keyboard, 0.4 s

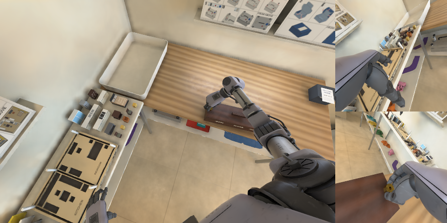R 285 838 371, 1 100 0, -93 1 -38, 18, tips 14 29 124, 22 63 125, 5 60 125, -12 43 56, -28 40 51. L -264 731 -144, -6 99 11, 51 12 -85, 96, tips 15 12 123, 26 -105 124, 5 -106 125, -16 -106 122, -40 -102 103. Base. Head -31 68. Camera 1731, 0 92 38, 100 0 0

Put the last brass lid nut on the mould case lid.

R> f1 e45 x15
